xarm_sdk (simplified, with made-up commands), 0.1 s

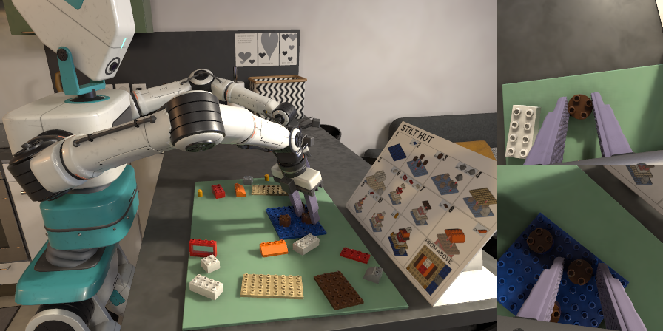R 612 -63 936, 31 21 -93, 56 -83 0, 43. L 689 160 930, 37 0 -93, 0 -100 0, 30. Base. Camera 353 -867 1415, 11 92 -37, 99 -13 -2
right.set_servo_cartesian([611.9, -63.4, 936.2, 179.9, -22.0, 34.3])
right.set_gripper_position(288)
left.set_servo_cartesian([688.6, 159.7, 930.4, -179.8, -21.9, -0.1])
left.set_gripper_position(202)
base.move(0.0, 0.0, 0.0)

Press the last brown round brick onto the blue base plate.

right.set_servo_cartesian([613.3, -64.2, 951.5, 180.0, -22.2, 35.1])
left.set_servo_cartesian([685.5, 155.3, 942.5, -179.8, -22.0, 1.6])
left.set_gripper_position(2)
base.move(0.1, 0.0, 0.0)
